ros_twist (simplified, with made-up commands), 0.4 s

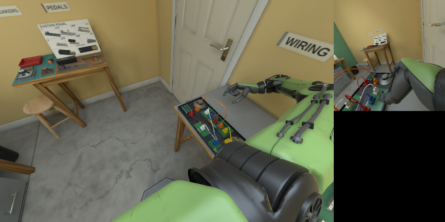R 342 -566 119, 2 76 -64, 100 3 6, 33, tips 15 14 124, 15 80 125, 7 43 74, -10 40 66. Base. Head -29 52. Camera 116 -37 568, 55 -30 -78, -48 -88 0

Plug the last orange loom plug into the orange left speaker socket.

twist: {linear: {x: -0.042, y: -0.038, z: 0.010}, angular: {x: -0.03, y: -0.02, z: -0.02}}
gripper: {position: 0.033}
thumb: {thumb_x: 0.000, thumb_y: 0.000, thumb_z: 0.000}
index: {index_x: 0.000, index_y: 0.000, index_z: 0.000}
middle: {middle_x: 0.000, middle_y: 0.000, middle_z: 0.000}
ring: {ring_x: 0.000, ring_y: 0.000, ring_z: 0.000}
cmd_vel: {linear: {x: 0.000, y: 0.000}, angular: {z: 0.000}}
head: {pan: 0.00, tilt: 0.00}
